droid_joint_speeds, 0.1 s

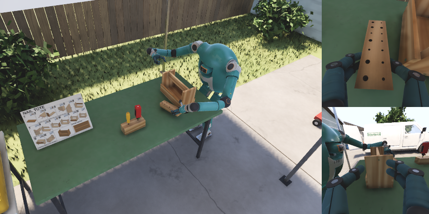R joints 28 55 19 85 141 -96 18, 432 -327 225, 4 100 -1, 100 -4 0, 50, tips 0 -34 145, 12 33 146, -12 33 146. L joints 64 46 -21 69 94 -77 28, 624 172 67, 15 -73 -67, -98 -20 0, 53, tips 0 35 145, 12 -35 147, -12 -35 146. Torso joints 423. Base. Camera 1552 1174 1359, -44 -58 -68, -82 57 5

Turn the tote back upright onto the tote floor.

[0.00, 0.00, 0.00, 0.00, 0.00, 0.00, 0.00, 0.60, 0.000, 0.000, 0.000, 0.000, 0.000, 0.000, 0.000, 0.000, 0.000, -0.52, 0.27, 0.14, 0.86, -0.34, 0.54, 0.98, 0.70, 0.000, 0.000, 0.000, 0.000, 0.000, 0.000, 0.000, 0.000, 0.000, 0.000, 0.000, 0.000, 0.00]
